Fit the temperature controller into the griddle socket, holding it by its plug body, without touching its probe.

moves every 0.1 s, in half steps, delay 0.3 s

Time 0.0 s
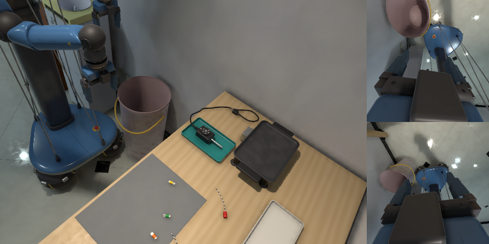C549 R446669420500600500430500429094e371626444 L434664519500600500430500429094e366624557

hold
B502498499
B508493498
B515486497
B521479495
B527473493
B532469492
B535466491
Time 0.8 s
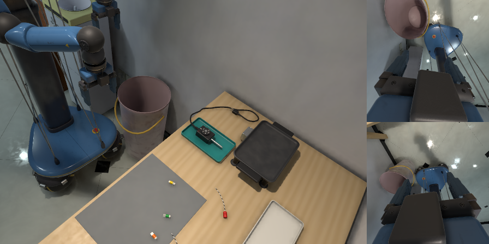C549 R445669414500600499429500429094e371626440 L434664514500600499429499429094e367624553

B535465491
B534466491
B532469492
B528472493
B523477494
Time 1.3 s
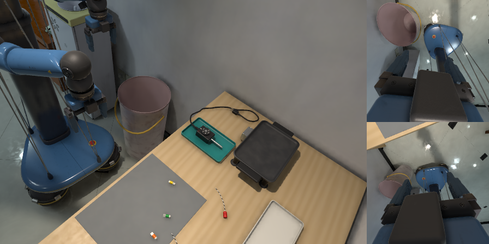C549 R442669381500600500427500432094e368626409 L434664480500600500427500432094e368624522

B517483495
B511490497
hold
B504500500
B508502499
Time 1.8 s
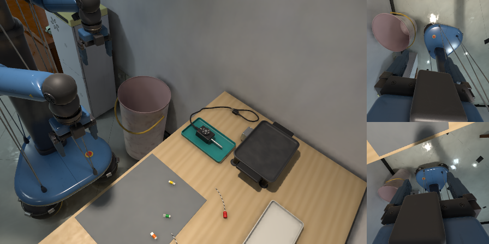C549 R439670362500600501425500434094e367626393 L433664462500600501425500434094e369624506

B514503498
B518503497
B523503497
B528505497
B531506496
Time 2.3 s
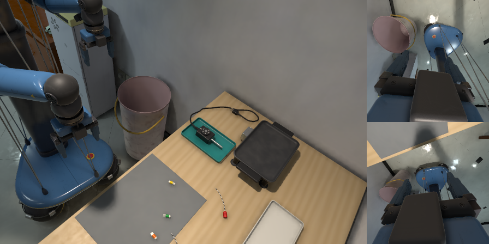C549 R442669361500600500425500434094e369626391 L437663461500600500425500434094e372624504

B533506495
B535506495
B537507495
B538507495
B539506494
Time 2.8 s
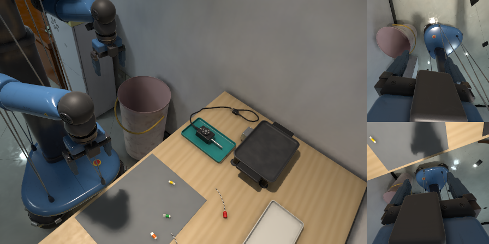C549 R455669347500600500424500435094e383626378 L452664447500600500424500435094e388624491

B538506494
B537507495
B534506496
B532505496
B528505496
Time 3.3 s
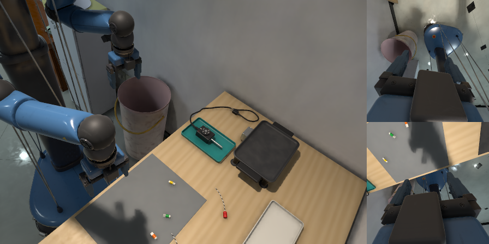C549 R468669332500600500423500437094e395626366 L467664432500600500423500437094e402624479

B525505496
B521504497
B516503498
B510502498
B506501499
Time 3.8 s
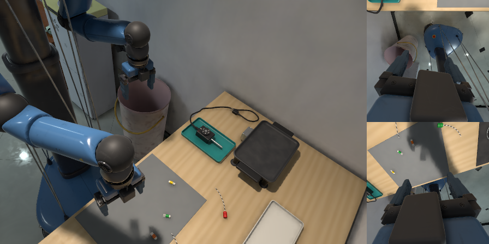C549 R480669320500600500422500438094e409626353 L480664420500600500422500438094e418624466

hold
hold
hold
hold
hold
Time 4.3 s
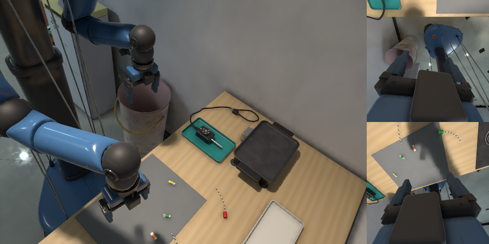C549 R482669317500600500421500438094e411626351 L482664418500600500421500438094e420624464

hold
hold
hold
hold
hold
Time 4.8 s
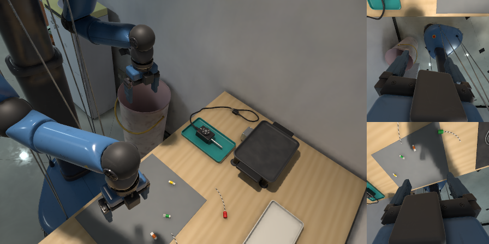C549 R482669317500600500421500438094e411626351 L482664418500600500421500438094e420624464

L522504484
L548510468
L571516460
L586520460
L592524466497498497500
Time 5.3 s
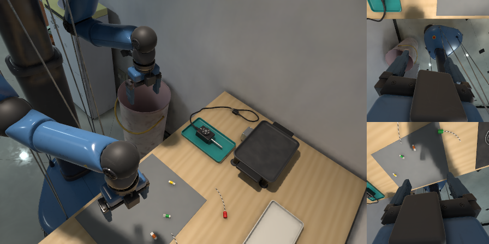C549 R482669318500600500421500438094e411626351 L485664415500600500421500438094e422625463

L596528477494496494500
L596532492488494489500
L596536505484492484500
L592542519484490482500
L587546529484490482500
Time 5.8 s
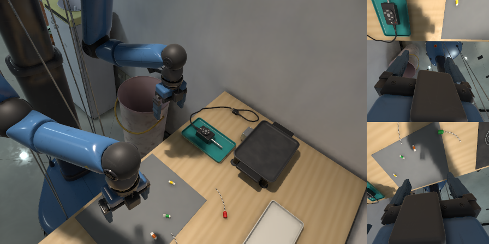C549 R482669317500600500421500438094e411626351 L513672406503600495423500436094e442635444

L579548537484490484500
L572554546486490483500
L563562551486490482500
L550566549484492482500
L531564536487492485500
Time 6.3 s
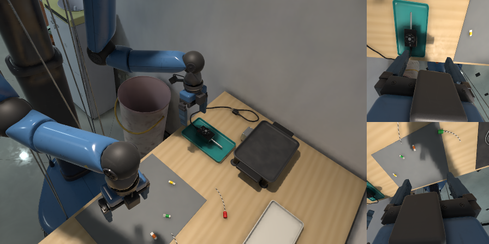C549 R482669317500600500421500438094e411626351 L536686415519596481429500429094e447636438

L515556520492492488500
L504536507496496493500
L500516500
L500506500
L500502500
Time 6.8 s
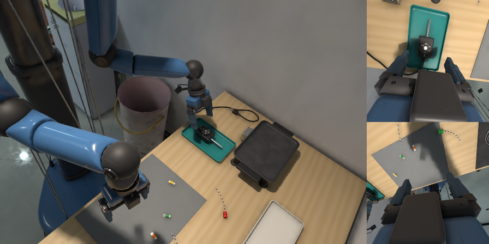C549 R482669318500600500421500438094e411626351 L545701423531591472434500425094e448636436

hold
hold
L506516500500500500481
L515534499502500499477
L518546496
L518552492501500502475
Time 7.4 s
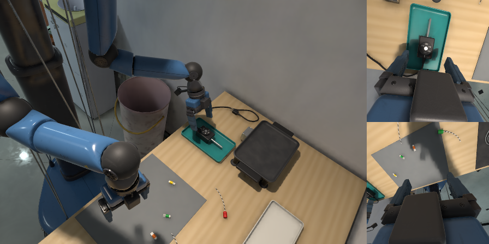C549 R482669318500600500421500438094e411626351 L545702422531591473434500425094e448636436

L515546489
L511538490
L508526493
L504516494
L503508497
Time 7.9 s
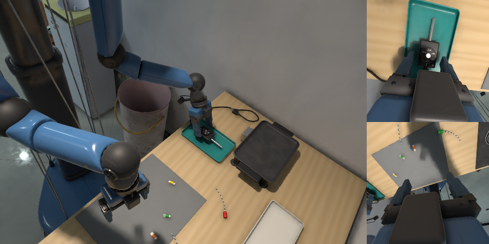C549 R482669317500600500421500438094e411626351 L550715420530592473434500425069e456636436

hold
hold
L498500501500500500460
L498500501500500500460
L500498500500500500460
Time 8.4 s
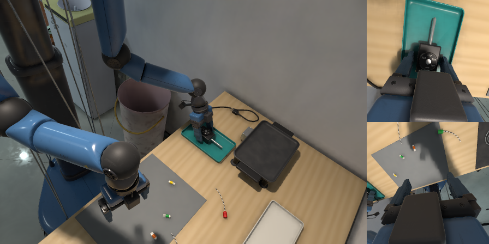C549 R482669318500600500421500438094e411626351 L551719420530591473434500425069e458636436

L500498500
hold
L500500500500500500460
L500498500500500500490
L502484506500498500490
L509468514500498500490
L524464534
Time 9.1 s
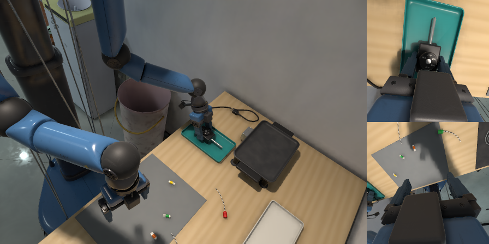C549 R482669318500600500421500438094e411626351 L551718420530591473434500425053e458636436

L536468553499500498500
L544480564
L549492568
L551502567
L550508564499500498500
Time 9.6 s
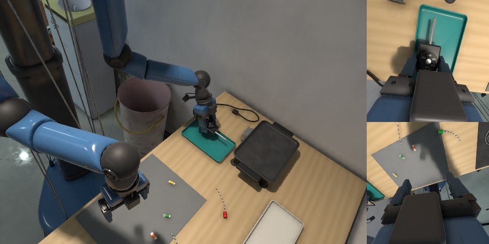C549 R482669317500600500421500438094e411626351 L555711427531591473434500425053e461636437

L543514547
L535516529
L522510510
L510504499
L503500497
